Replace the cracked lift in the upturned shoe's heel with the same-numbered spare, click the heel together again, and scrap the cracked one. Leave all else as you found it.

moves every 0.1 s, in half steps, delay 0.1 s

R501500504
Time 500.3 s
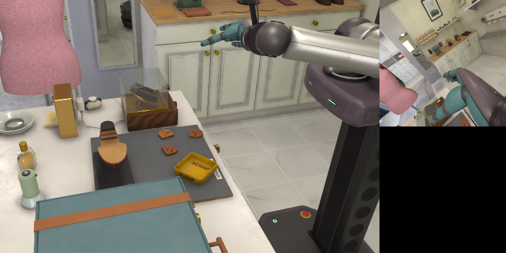C532 R520588510420539546549499587096t515488623i521606624m504606625r487607622l472604602e631577434

hold
Ri501500500r500489501l500498501
R501498501i502500500m501500500r500458494l502476507
Rm502500500r502436467l506446496
R501498501m502500500r503448447l507438468
Ri501500500r502476454l504461454
Rr501496475l502487462
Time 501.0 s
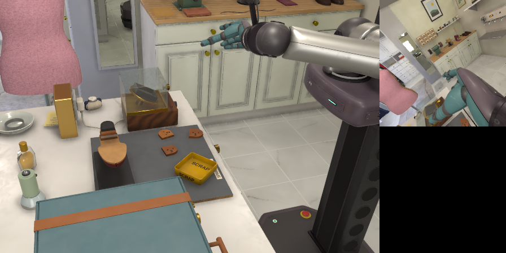C532 R520588509420539546549499587096t515488623i523606624m506606625r490540575l478538578e631577434

Rr500500493l500501483
Rt500501500i500499500m500499500r500500496
R500500503501498496500t500512501i500485501m500488500l501500498
R500498503503498489500i500485501r500500499
R497498503506494475500t500514501i500487500m500488500
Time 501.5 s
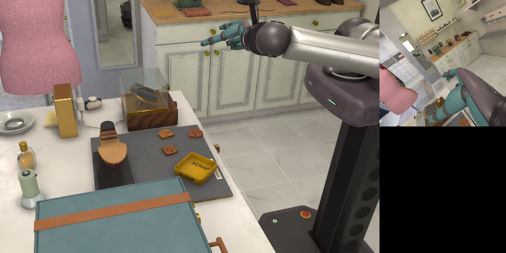C532 R520588509420540546549498587089t515494624i524597626m506600625r490540566l479539560e631576434

R494496503509490458500t500512500i500489500m500488500
R486496500511484442500t500513500i500488500m500488500
R479498498511480431500t500512500i500494500m500488500
R469500494510478424500t500505500i500495500m500495500
R461504491507474421500t500503500i500497500m500495500
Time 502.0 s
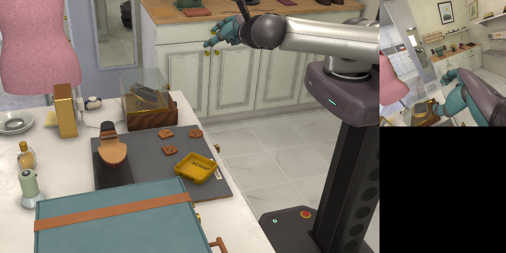C532 R518588509435563542536477590054t515513624i524581625m506582625r490540566l479539560e626561437

R449508488504472421500t500499500i500499500m500499500
R442512486500468422500t500508499i500496499m500495499r500500499l500500498
R435516485496466424500t499500500i500499500m500499500r500501500l500500499
R430518482491462425500t500508499i500495500m500495499r500500499l500500499
R423522480489458428500t500499500i500501500m501500500r500500501l500500501
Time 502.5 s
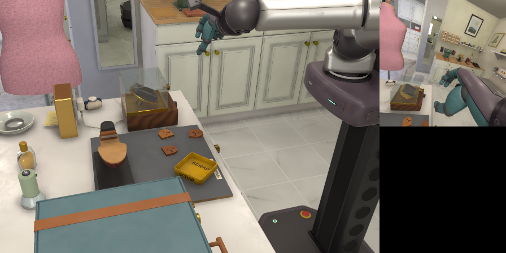C532 R507592505472590533498465594046t515517624i524577625m506578625r490540566l479539559e609542447

R417526477484456432500t500499500i500501500
R411530474481452435500
R404534473476448437500
R400538471473444443500
R397542471470440449500
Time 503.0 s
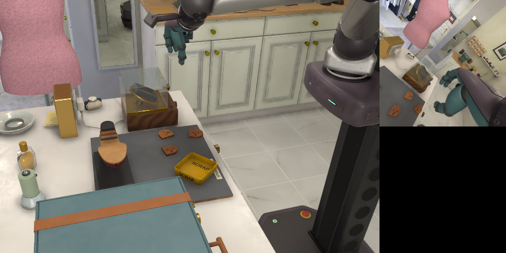C532 R490599499512597519454488588046t515516624i524577625m507577625r490540567l479539560e584535462

R396546467467436457500
R396550467462432464500
R396552467461430474500
R399556467461428482500
R402558467463426494500
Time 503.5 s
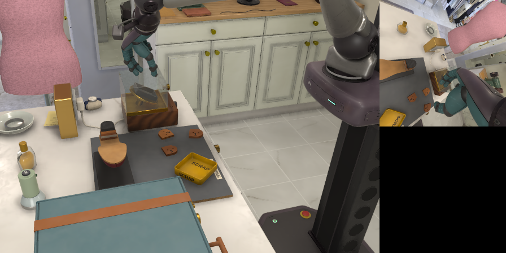C532 R469609491534594507420525555046t515516624i524577625m507577625r490540567l479539560e561540479

R410562467463424505500
R421562470467424518500m499500500
R434564475470426529500
R451560481477434539500
R468556487484442544500
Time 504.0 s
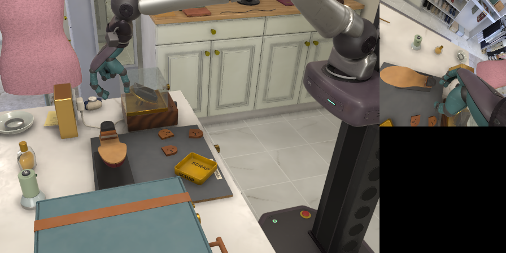C532 R451621484525597502403525499047t515516624i524577625m506577625r490540567l479539560e551544493

R486546491491456542500
R497534494495468532500
R503522497498482521500
hold
hold
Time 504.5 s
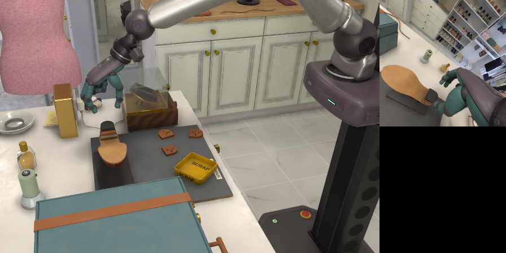C532 R446629483501600500404501471047t515516624i524577625m506577625r490540567l479539560e551539501

hold
R503500503499500501500
hold
hold
hold
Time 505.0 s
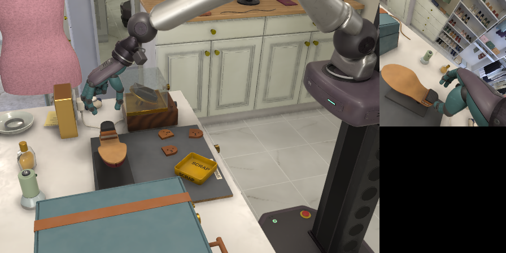C532 R446630483500600500404500471047t515516624i524577625m506577625r490540567l479539560e552539501

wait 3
R504496501
hold
hold
R503498503
hold
hold
R501500501
R503510500500500503500
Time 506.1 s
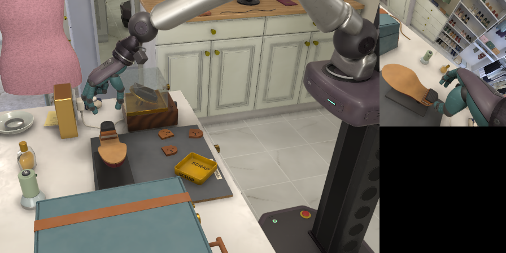C532 R447629483500600500404500471047t515516624i524577625m506577625r490540567l479539560e552539501

R503524500499500504500
R503544497498500507500
R503556497
R503562497499502504500
R501556499
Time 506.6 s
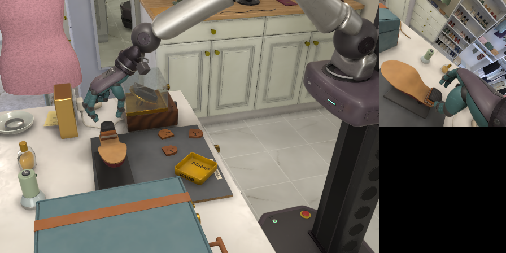C532 R447640482497600499404496471047t515516624i524577625m506577625r490540567l479539560e549542502

R501544501
R501530501
R503516503
R501506501
hold
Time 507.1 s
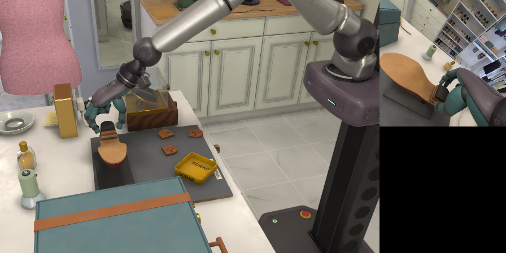C532 R447645482496600499404496472047t515516624i524577625m506577625r490540567l479539560e547545503

hold
hold
Rt500505500i500495500m500496500
hold
Rm500496500
Rt500504500i500495500m500496500
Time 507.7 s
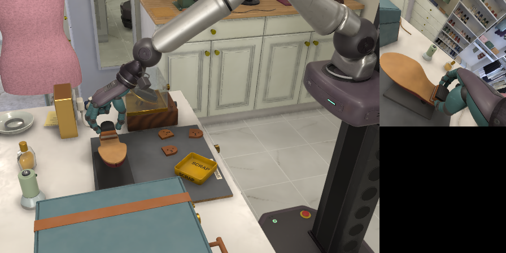C532 R447645482496600499404496472037t515521624i524572625m506573625r490540567l479539560e547545503

Ri500501500m500496500
Rt501500500i500501500m500501500
Rt501509498i499495499m500496499r500500498l500500499
Rt502521495i499489498m500491497r500500497l501500497
Rt502529491i499484496m500485495
Rr500500497l501501497
Rt502528491i498484496m500485495r500500497l501500497
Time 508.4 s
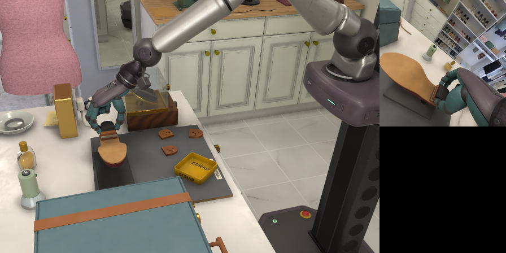C532 R447645482496600499404496472033t515524624i524572625m506572625r490540564l479539557e547545503

Rr500500497
Rr500500497l500500498
Rr500500497l500500498
hold
Rr500501497l500501498
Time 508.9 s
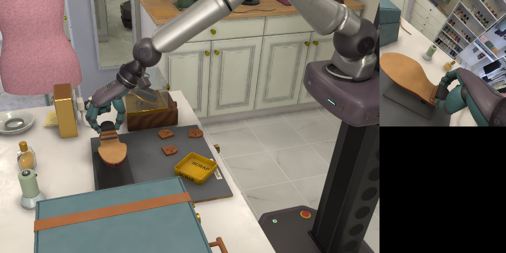C532 R447645482496600499404496472033t515524624i523571625m507571625r490540559l479539553e547545503

R504492501
R504452501
R504416501e527464488
R501428501i499484496m499485495r499501499l500501499e523472489
R504482501e504498493
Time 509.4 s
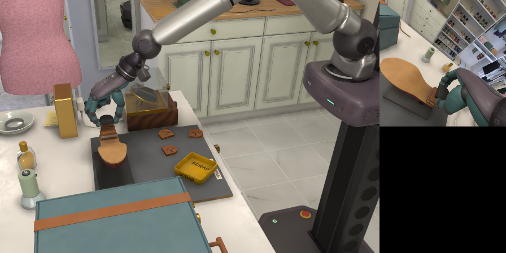C532 R447635482496600499404495472032t515524624i523571625m507571625r490541557l479541552e551540502

R501520501e490514498
Rt503527491i499486496r500502499e492510500
hold
hold
hold
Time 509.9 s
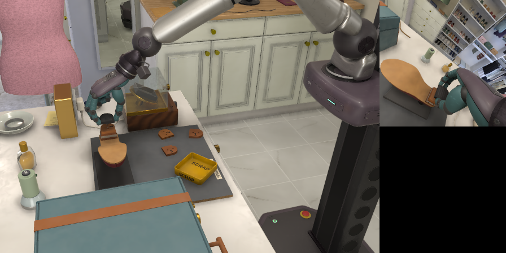C532 R447638482496600499404496472032t515524624i524570625m507571625r490543556l478541551e550541502

hold
R508492500t503523493i498489497m499489496
R521484499t502519495i499490498m499490497
R551480495t502516496i499492498m499492497
R579484493500500497500t502514497i499492499
R608502491501500496500t502513497i499493499m499493498
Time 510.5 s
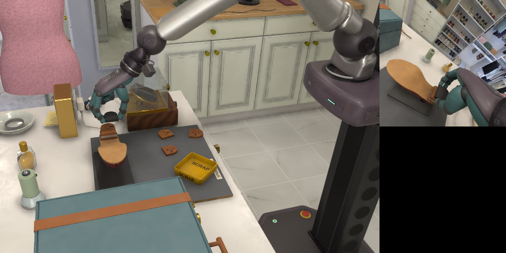C532 R453636481496600499404496472033t515523624i524571625m506571625r490543556l478541551e554535502

R620526489t501513497
R616562491501500496500t501512498i500494499m500495499
R601590492501500496500t500512498
R576616496t500511498
R555626497501500496500
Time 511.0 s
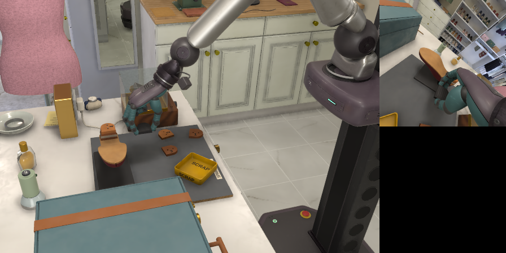C532 R475648479499600500404499472033t515523624i524571626m506571625r490543556l478541551e558531505

R537624498i499495499
R521610499
R511582500
R504556501
R503534500
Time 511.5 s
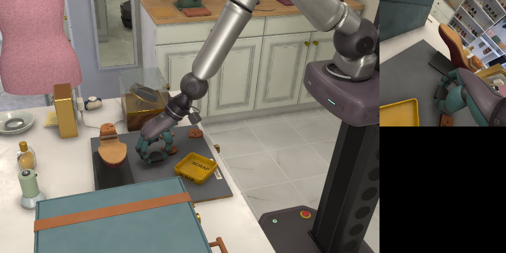C532 R480670479500600500404500472033t515523624i524571626m506571625r490543556l478541551e547543509

R501522501
R501512501
hold
hold
Rt500508498i500496499m500496499
Rt500503500i500499500m500499500
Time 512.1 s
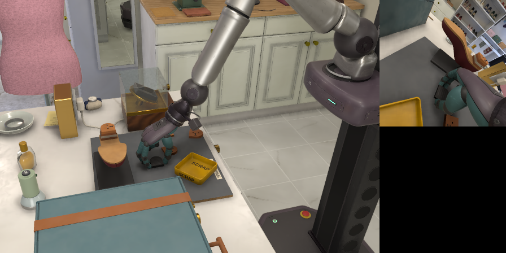C532 R480672479500600500404500472033t515523624i524571625m506571625r490543556l478541551e546545510

Rt500499500i500501500m500501500
Rt500497500i500504500m500503500
Rt500495500i500506500m500505500
Rt500492500i500508500m500508500r500498504l500500503
Rt500491500i500508500m500508500r500499504l500499503
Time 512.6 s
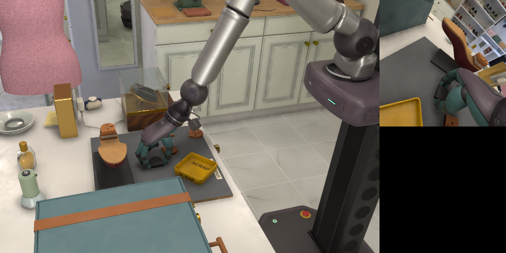C532 R480673479500600500404500472039t515521624i524575625m506575625r490542556l478541551e546545510

Rt500490500i500507500m500507500r500498507l501498506
Rt500491500i500506500m500505500
Rr500500504l500500503
Rr500500502l500500502
Rt500498501i500501501m500499501r500500503l500500502
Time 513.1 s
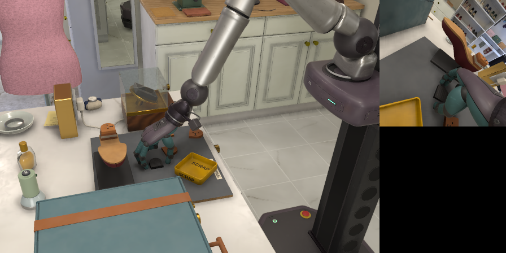C532 R480673479500600500404500472052t515514624i523580625m506581625r490541565l478539559e546545510

Rt500505500i500499500m500499500r500499502
Rt500510500i500496500m500497500r500500499l501500499
R504502501t500513498i500495499m500495499r500500497l501500497
R501492501
R501476501t501510499i500495500m500496500r500500497l501500498
R499442501t500492501i500502501m500501501r500500502l500500502
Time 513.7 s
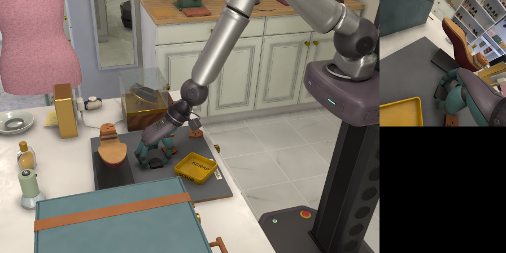C532 R480671479500600500404500472035t516526623i523574625m506576624r490540562l479540556e546544509

R494410503m500502501r500500502l500500502
R484382504
R473370504r500500502l500500502
R450368506
R429378507
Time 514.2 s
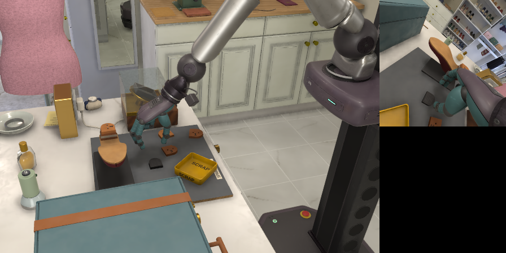C532 R476649479500600500404500472048t515516624i523578626m506578625r490540566l479539559e558531504

R402404511e503506466
R387434512e475536474
R382474513e451562484
R392502512e441574493
R422522511499500501500e449566499
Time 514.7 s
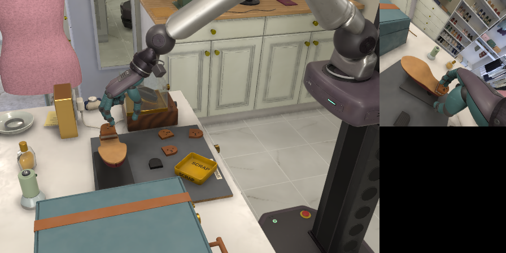C532 R451637481501600500404501472048t515515624i523578626m506578625r490540566l479539560e553538499

R453526509
R480518505
R494508503
R499502501
hold
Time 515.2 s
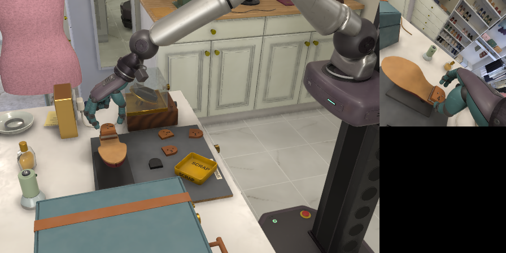C532 R447641482500600500404500472048t515515624i523578626m506578625r490540566l479539560e549544499

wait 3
R501506501
R500514500
R500524500
R500530500
R501528501
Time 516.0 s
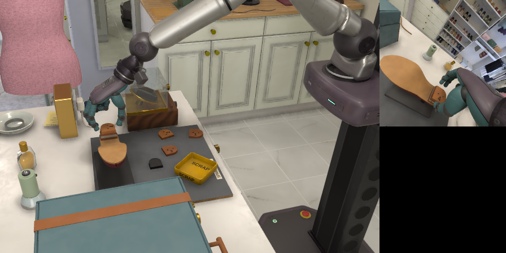C532 R446643482500600500404500472048t515515624i523578626m506578625r490540566l479539560e547546500

R501522501
R501512501
hold
hold
hold
